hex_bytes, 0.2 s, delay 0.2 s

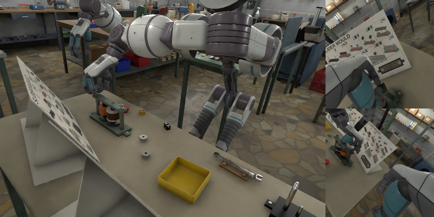R -394 311 1144, 0 100 0, -38 0 -92, 44, tips 21 26 153, 30 90 154, 6 91 155. L -248 399 851, 0 100 2, 71 -1 70, 0, tips 24 -45 132, 28 -72 135, 9 -55 79. Base. Camera 514, 3 47 88, 100 -7 0

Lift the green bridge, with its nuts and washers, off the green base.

800800800800800800A0F8008008008008008008008008008068147FE7FF7F430FFFF800800800800800800800800800800800800
